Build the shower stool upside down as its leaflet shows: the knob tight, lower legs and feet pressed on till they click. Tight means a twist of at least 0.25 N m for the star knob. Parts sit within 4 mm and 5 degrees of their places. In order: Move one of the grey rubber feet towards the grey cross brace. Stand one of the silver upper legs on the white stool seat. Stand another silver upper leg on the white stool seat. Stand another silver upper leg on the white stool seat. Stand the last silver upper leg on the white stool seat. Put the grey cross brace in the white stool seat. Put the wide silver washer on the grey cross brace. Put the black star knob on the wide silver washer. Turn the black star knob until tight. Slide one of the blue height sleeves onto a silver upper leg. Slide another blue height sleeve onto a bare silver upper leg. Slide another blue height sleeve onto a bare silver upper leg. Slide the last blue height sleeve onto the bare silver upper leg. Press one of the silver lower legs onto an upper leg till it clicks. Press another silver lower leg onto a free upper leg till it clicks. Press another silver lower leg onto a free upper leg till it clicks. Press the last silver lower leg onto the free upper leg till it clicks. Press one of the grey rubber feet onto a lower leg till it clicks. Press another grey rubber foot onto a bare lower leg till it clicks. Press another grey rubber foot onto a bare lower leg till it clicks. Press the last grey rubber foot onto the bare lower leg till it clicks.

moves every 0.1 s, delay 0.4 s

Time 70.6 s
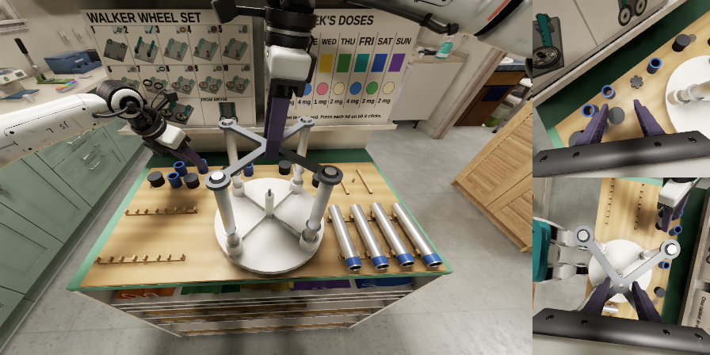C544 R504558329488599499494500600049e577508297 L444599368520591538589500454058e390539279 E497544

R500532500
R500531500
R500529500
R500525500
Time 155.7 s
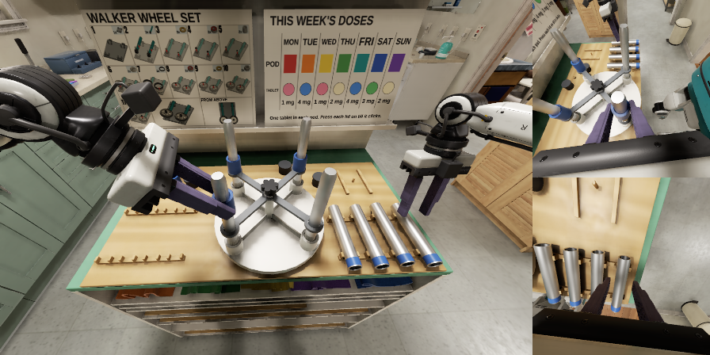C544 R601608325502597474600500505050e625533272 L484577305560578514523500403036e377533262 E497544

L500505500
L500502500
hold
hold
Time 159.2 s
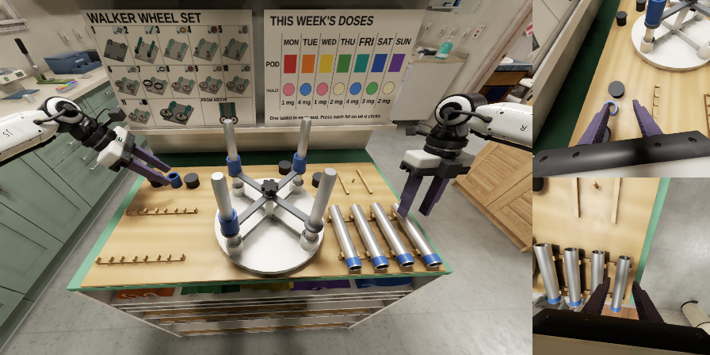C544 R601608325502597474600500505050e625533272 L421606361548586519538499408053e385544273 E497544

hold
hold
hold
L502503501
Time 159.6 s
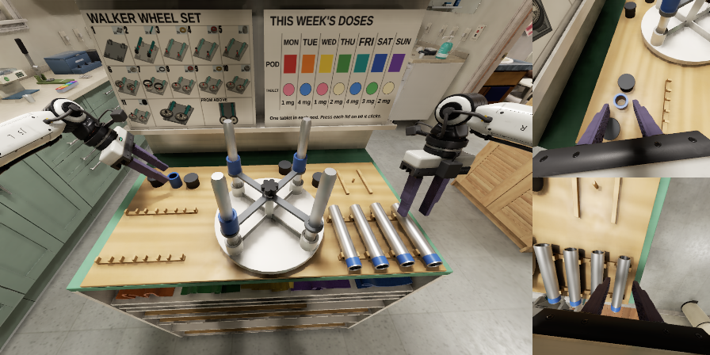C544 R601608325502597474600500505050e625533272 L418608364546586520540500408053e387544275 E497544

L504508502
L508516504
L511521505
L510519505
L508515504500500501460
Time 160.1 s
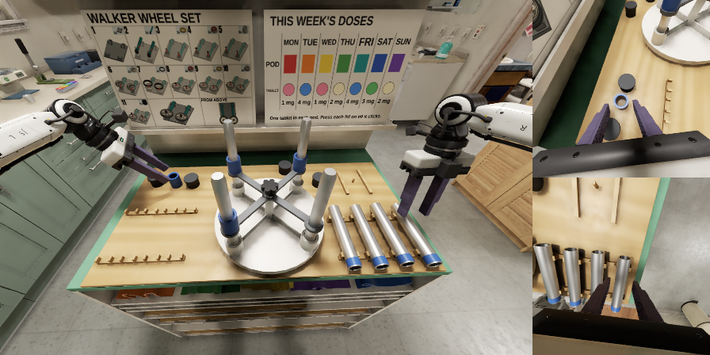C544 R601608325502597474600500505050e625533272 L419609364546586520540500408053e387545276 E497544

L505510502500500501460
L504506501500500500460
L502503501500500500460
L500501500500500500490
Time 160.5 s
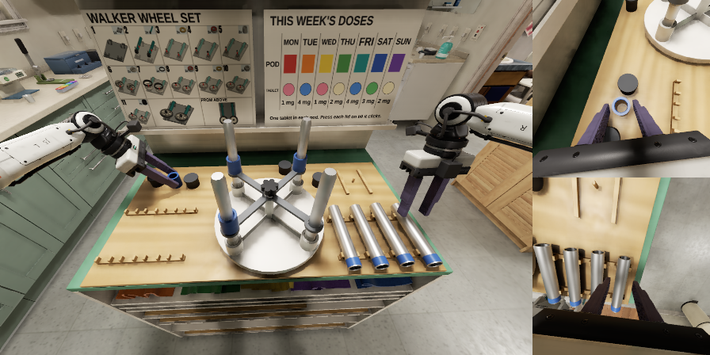C544 R601608325502597474600500505050e625533272 L423618366546587520540500408053e391549278 E497544

L500501500500500500490
L500501500500500500490
hold
hold
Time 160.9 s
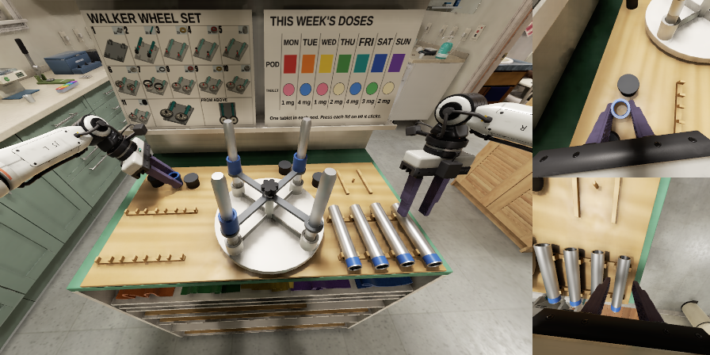C544 R601608325502597474600500505050e625533272 L424619367546587520540500408036e392549279 E497544

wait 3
L500498500
L500493499
L501480497
L504468494500501500500e491482495
L509459489500503500500
L515457483499505500500
L522459479499505499500
L528462477500505499500
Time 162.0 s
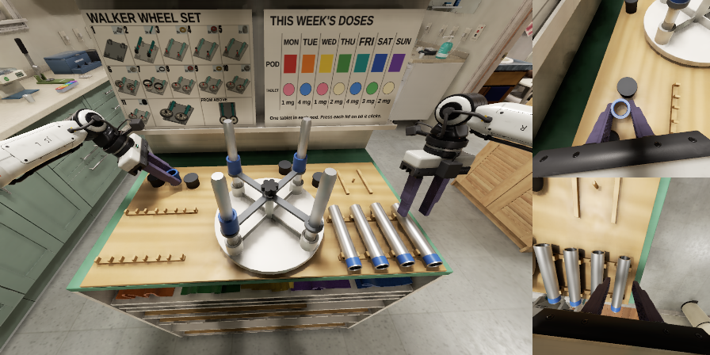C544 R601608325502597474600500505050e625533272 L425611365546587520539500408036e389545277 E497544

L532466476500505500500
L535469476499505500500
L539471478499505499500
L541473479499506499500
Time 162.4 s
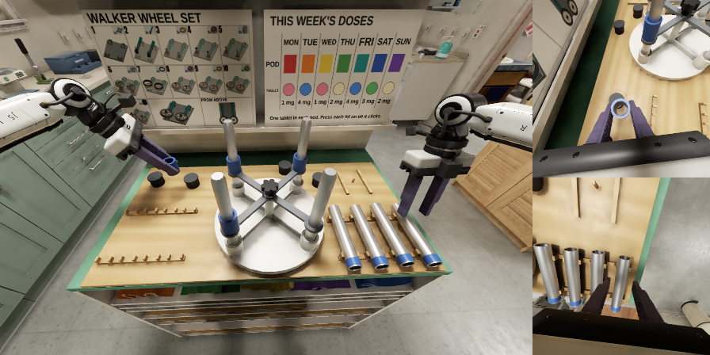C544 R601608325502597474600500505050e625533272 L434593357547587517533501406036e384537272 E497544

L542475479500506499500e506486505
L543475480500505499500
L543476481500505500500
L544478481499505500500
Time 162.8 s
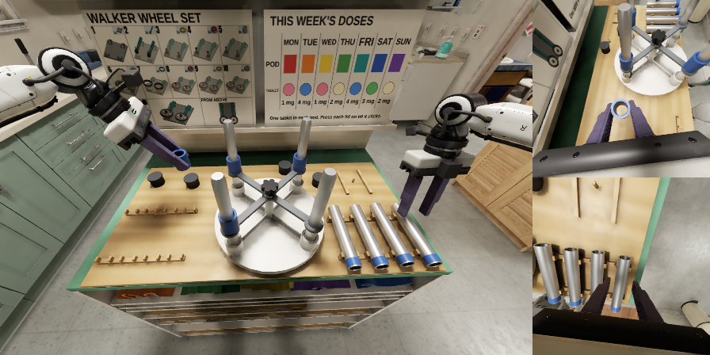C544 R601608325502597474600500505050e625533272 L449582348548587513527500404036e384533272 E497544

L545478482500505499500
L545478482500505499500
L544479481500505500500
L544480481500505500500
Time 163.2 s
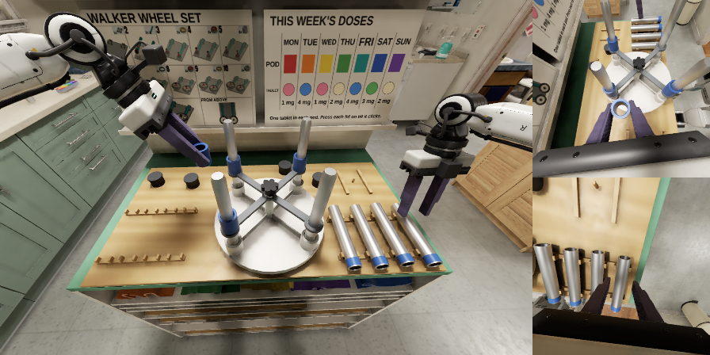C544 R601608325502597474600500505050e625533272 L470570338549587509518500402036e389526276 E497544

L545480481500505499500e525483512
L545481480500505499500
L545481479500505500500
L545481479500505500500
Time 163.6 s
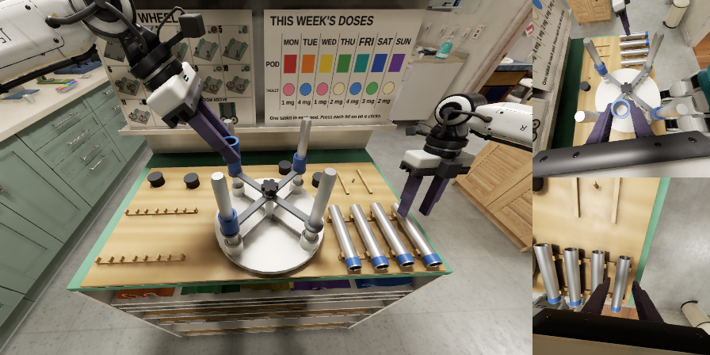C544 R601608325502597474600500505050e625533272 L490560330549587505511500401036e398520282 E497544

L544483478500506499500
L542485476500506499500
L538488477500506499500
L532491479500506499500
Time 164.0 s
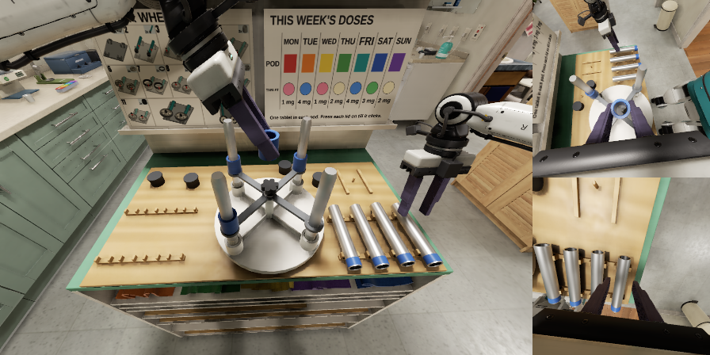C544 R601607325502597474600500505050e625533272 L510552321549587501503500400036e412513287 E497544

L523497483500505499500
L515502488500504500500
L508503493500503500500
L503502497500502500500
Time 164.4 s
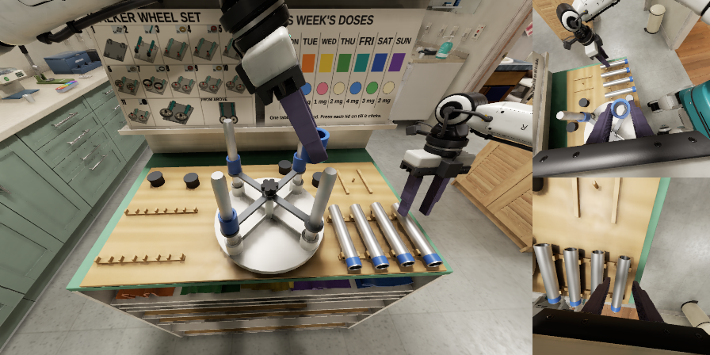C544 R601607325502597474600500505050e625533272 L526546311550587497494500400036e424508290 E497544

hold
hold
hold
hold
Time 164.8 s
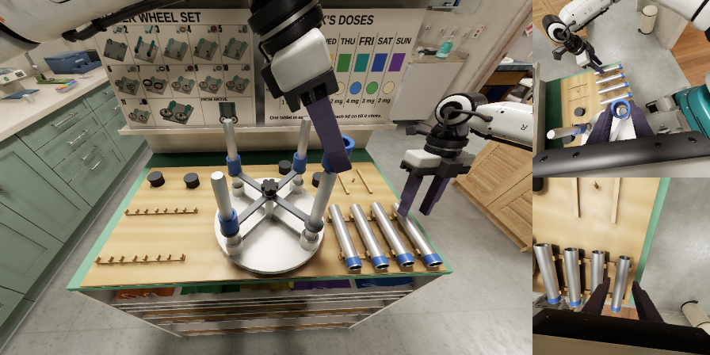C544 R601607325502597474600500505050e625533272 L531547307549587494489500401036e428508291 E497544

hold
L499502500
L499504500
L499507500
L499509500500500499500
L499513500
L500517500e497504501
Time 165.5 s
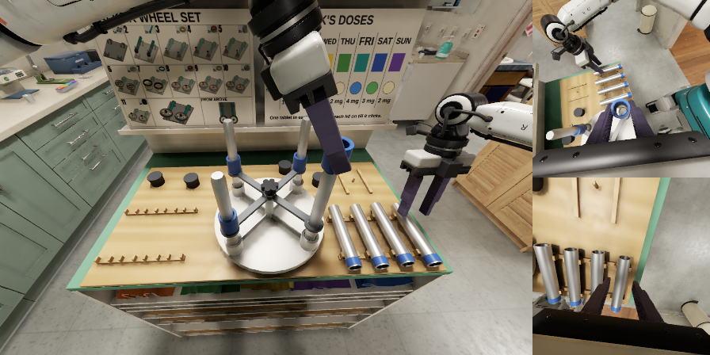C544 R601607325502597474600500505050e625533272 L531548307549587494489500401036e428509291 E497544

L500524499
L500529500
L500533500
L500534500
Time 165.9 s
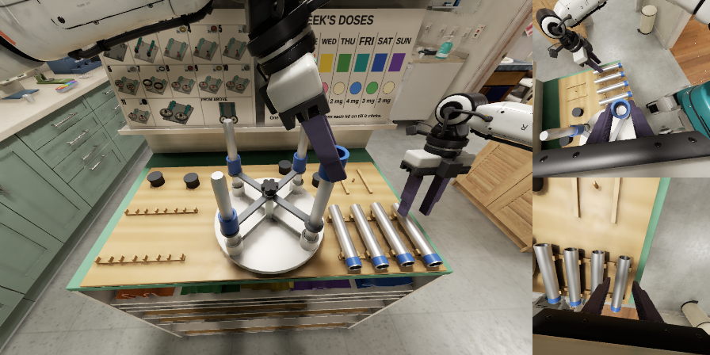C544 R601607325502597474600500505050e625533272 L530553307550586494489500401036e426511292 E497544

L500534500
L500534500
L500533500
L500531500
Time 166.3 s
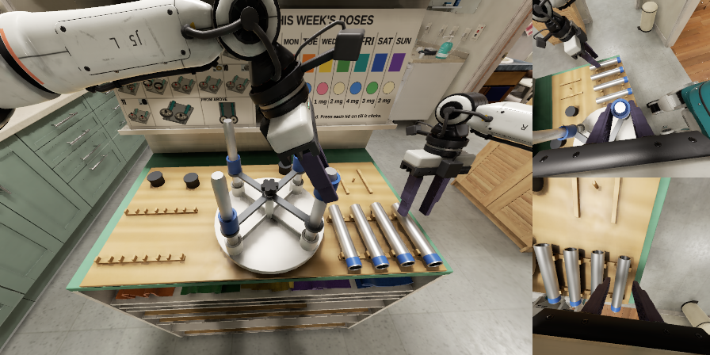C544 R601607325502597474600500505050e625533272 L531566307550586494489500401036e424516293 E497544

L500525500
L500518500
L500511500
L500505500
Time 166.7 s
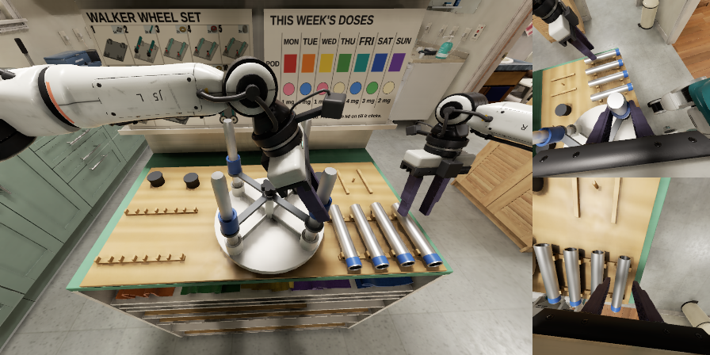C544 R601607325502597474600500505050e625533272 L531581307550586494489500401036e423523294 E497544

hold
L500500500
hold
hold
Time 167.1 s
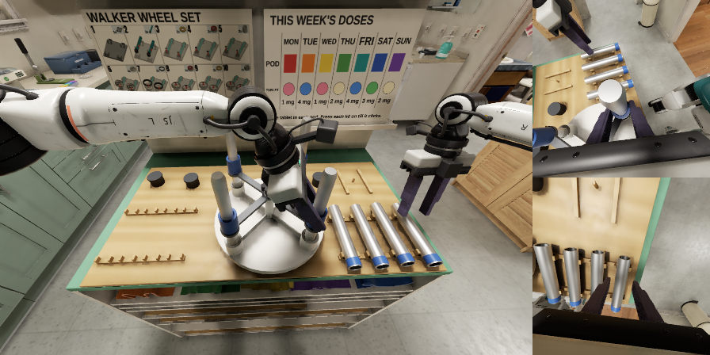C544 R601607325502597474600500505050e625533272 L530588307550586494489500401036e423527295 E497544

L500500500500500500517
hold
hold
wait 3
R500502499 L500499500
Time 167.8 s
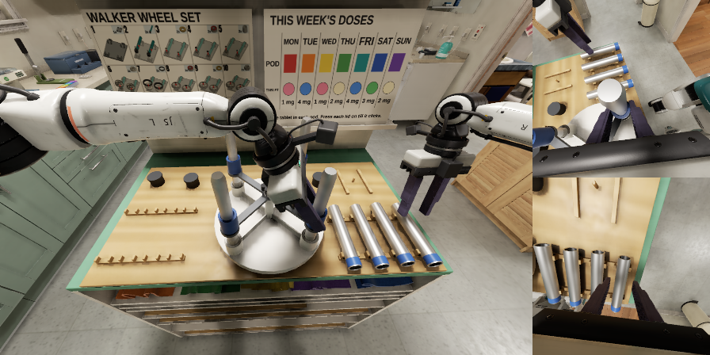C544 R601607325502597474600500505050e625533272 L530588307550586494489500401053e423527295 E497544

R500506498500501500500 L499497500
R500513497 L496492501
R500520495 L492486501
R500523494500500501500 L489482501
R500520494e502504497 L488481501
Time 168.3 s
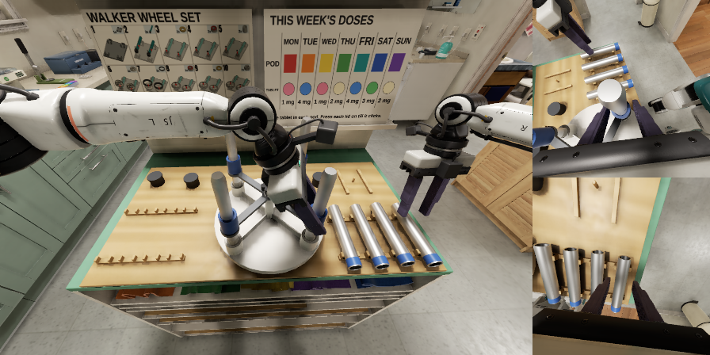C544 R601608324502597474600500505050e625534272 L530588307550586494489500401053e423527295 E497544

R500515496500501500460e501500498 L491485501
R500509498501501500460 L495491501
R500505499501500500460 L498496500
R500502499500500500460
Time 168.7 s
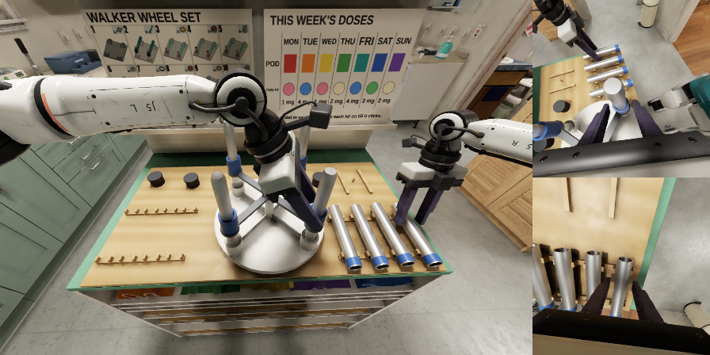C544 R601618322501596474600500504050e626536271 L526580308550586495489500401053e419524294 E497544

R500501499500500500490
R500501499500500500490
R500501500500500500490
L500500500
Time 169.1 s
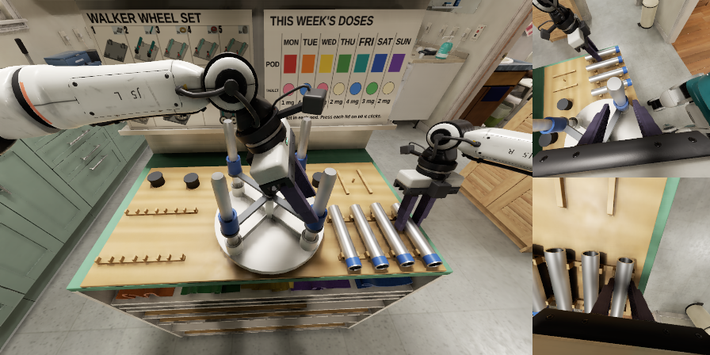C544 R601620322501597474600500504031e627537271 L525578308550586494489500401053e418523293 E497544

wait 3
R500498500 L497497502500499500500
R500494500 L493493504500497500500
R499484500501499501500 L483485509501494499500
R496474501502498502500 L472479514501491498500e475489487
R487466505506497503500 L463481521501488498500
R478462508509496505500 L457487527501486498500
R469463510511494506500 L454493530502484498500
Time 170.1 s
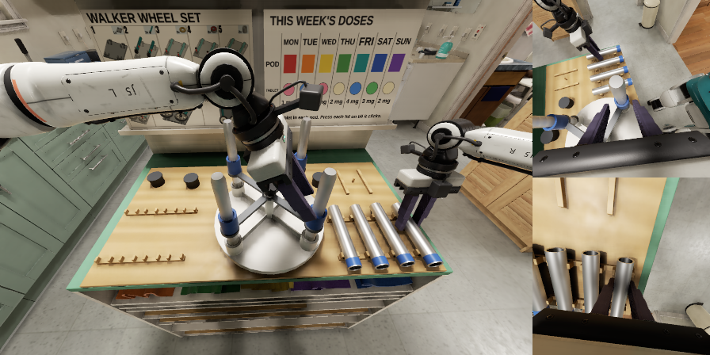C544 R601618321501597475600500504031e627536269 L522576309550586496492500400053e414522291 E497544

R462465512513494507500 L454499529502484498511
R459467513513494508500 L453504528502484498500
R458467512513493508500 L452508527502483498500
R457468512514493507500 L452512525502482498500e472506474
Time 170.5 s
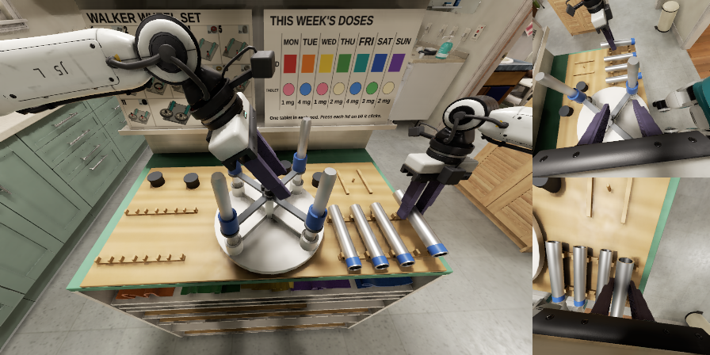C544 R594603324496599485599505510031e629532266 L505568319553584508511503401053e399520283 E497544

R456467513514493508500 L451514522502481497500
R456467512514493508500e497491503 L451514519503482497500
R457467512514493508500e497491503 L450517517502482498500
R457467512515493508500e496492504 L450518515502482498500
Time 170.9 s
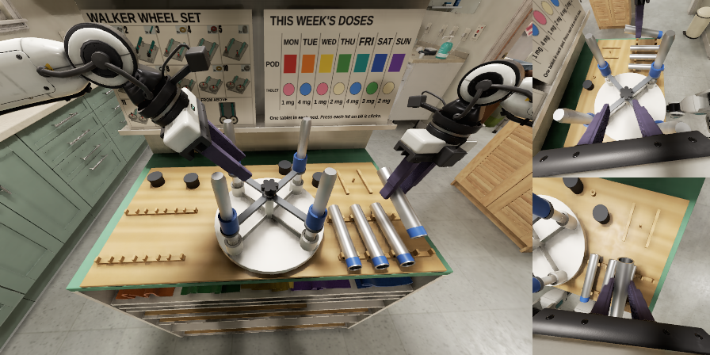C544 R576589329486599505597513522031e629529265 L484571331552582524537505407063e385524272 E497544

R457466511515493508500e496492504 L450519513502482498500
R457465511515493508500 L449520512502482498500
R458466511514493508500 L449521512502483498500
R458466511514493509500 L449522512502483497500
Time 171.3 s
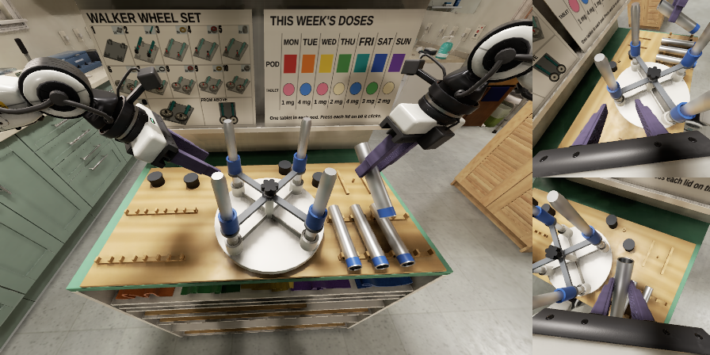C544 R557574335473593524592517535031e627525267 L462578340546579541561505421064e375529259 E497544

R457466511515492509500 L449522512502483497500
R456466510515492508500 L450523512502483498500
R457466510515493508500 L452525514502483498500
R456466510515493508500e488492512 L455527516502483498500
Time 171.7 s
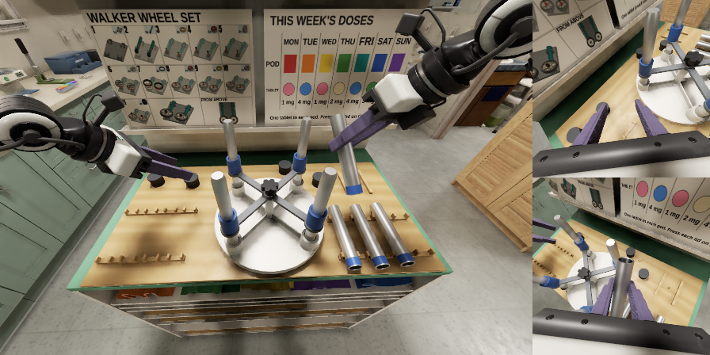C544 R538559340459582540585518549031e624522271 L440587345536575555580505440064e369535247 E497544

R455467510515493508500 L458527519503482498500
R455468510515493508500 L466526520503483498500
R454470511514493508500 L476524520502485498500e504504514
R454472511514494508500 L487516515501490499500
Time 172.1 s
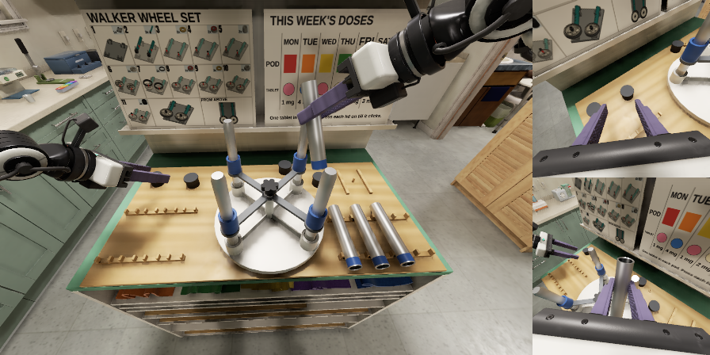C544 R518544344445566552577516562031e619519277 L418597351524573564593502463064e367538241 E497544

R455475511513494508500 L494507509501495500500
R458480509512494507500e478500517 L498503503
R464486508511495506500e480501514 L500501500500499500500
R473495507508497504500 L500500500
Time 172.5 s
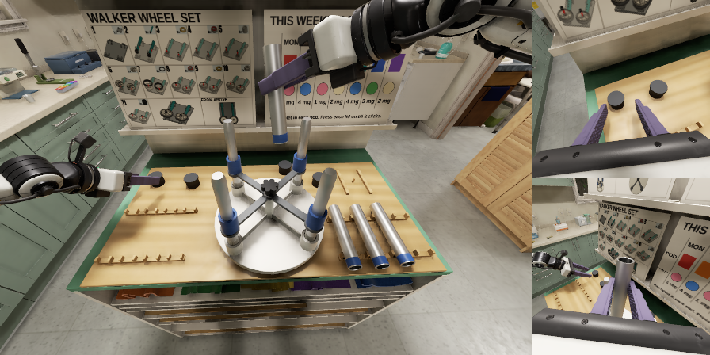C544 R498530349433547557568509573031e610518285 L405608359510570571599500485064e369540246 E497544

R482500505506498503500
R491501503
R497502501502499501500
hold
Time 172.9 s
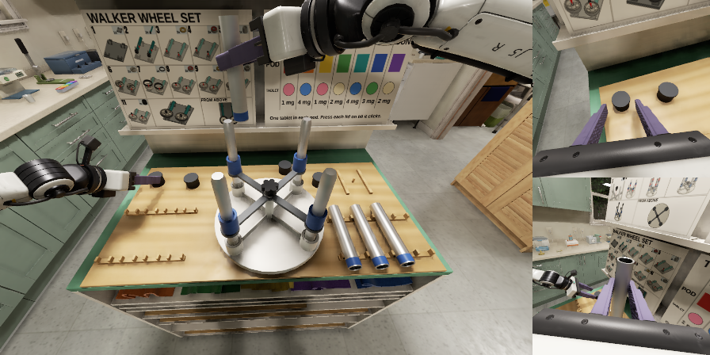C544 R482523352425531558562503579031e602518290 L404610360508570571599500488064e369541247 E497544

hold
hold
hold
hold
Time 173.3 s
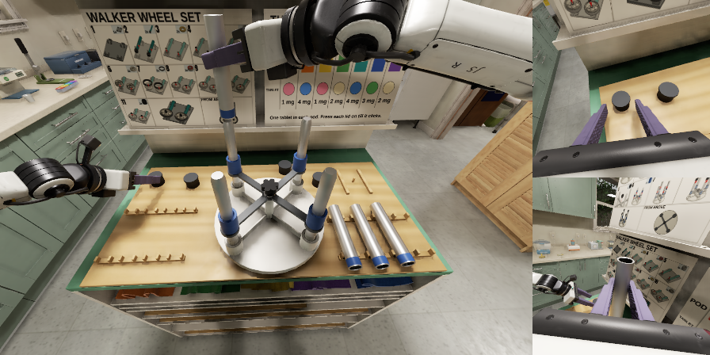C544 R476523353422525558560500580031e599520293 L404610360508570571599500489064e369541247 E497544

R500502500
R499504500500500501500
R499507500
R499509501
R499513500
R499519500
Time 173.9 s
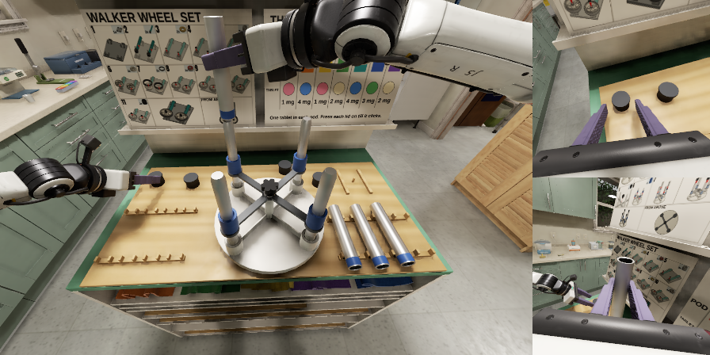C544 R476524353422525558560500580031e599521293 L404610361508570571599500489064e369541247 E497544

R500525500
R500530500e501518502
R500532500e502519501
R500531500
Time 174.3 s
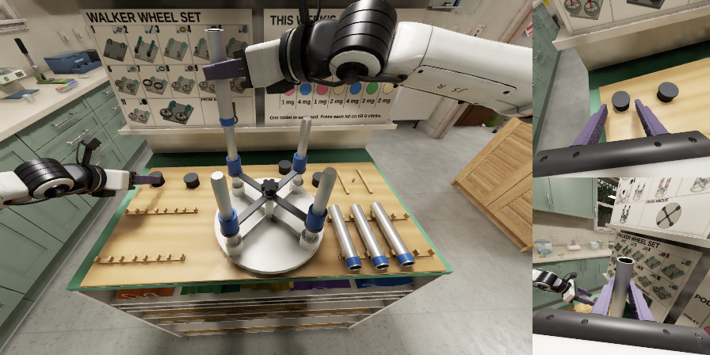C544 R476529353422525558560500580031e599524294 L404610361508570571599500489064e369541247 E497544

R500530500
R500525500
R500520500
R500514500
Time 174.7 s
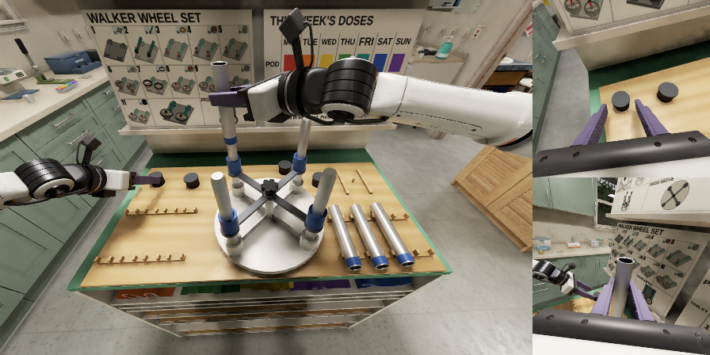C544 R476544354422525558560500580031e600535294 L404610360508570571599500489064e369541247 E497544

R500509500
R500506500
hold
hold
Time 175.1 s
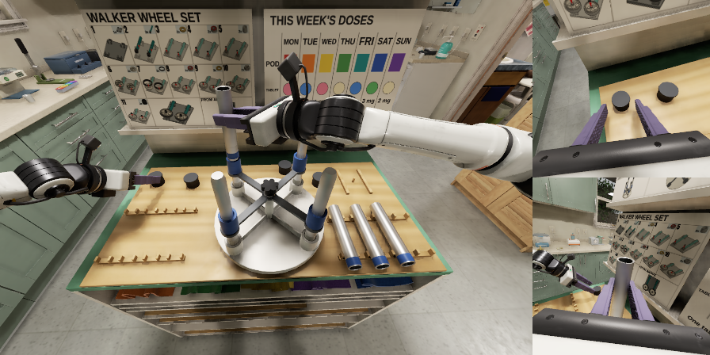C544 R476552353422525558560500580031e601542294 L404610360508570571599500489064e369541247 E497544

R500503501
R500500501e501494500
hold
hold
R500500500500500500519
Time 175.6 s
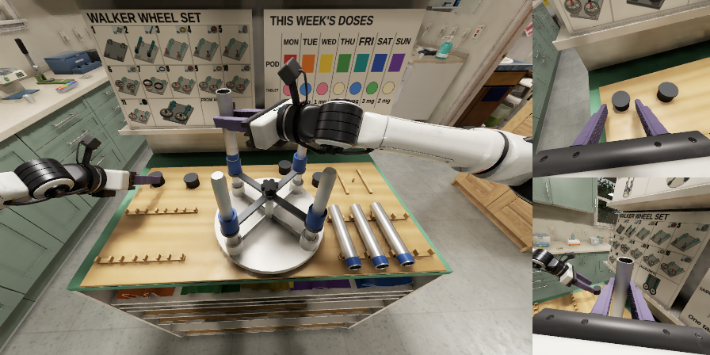C544 R476553354422524558560500580031e601543294 L404610361508570571599500489064e369541247 E497544

hold
hold
hold
hold
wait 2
